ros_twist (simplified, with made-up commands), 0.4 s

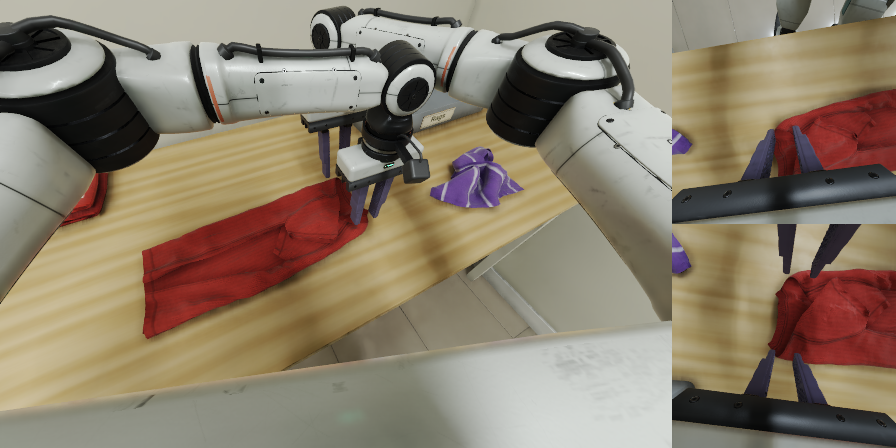R 575 -57 57, -6 1 -100, -33 94 3, 33. L 428 -104 58, 4 5 -100, -33 94 3, 33. Base. Head -7 54. Camera 142 -9 433, 58 -7 -81, -12 -99 0

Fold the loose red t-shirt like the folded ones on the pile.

right_twist: {linear: {x: 0.004, y: 0.028, z: 0.000}, angular: {x: 0.00, y: 0.01, z: 0.06}}
right_gripper: {position: 0.033}
left_twist: {linear: {x: 0.005, y: 0.020, z: 0.000}, angular: {x: 0.00, y: 0.00, z: 0.06}}
left_gripper: {position: 0.033}
cmd_vel: {linear: {x: 0.000, y: 0.000}, angular: {z: -0.001}}
head: {pan: 0.00, tilt: 0.00}
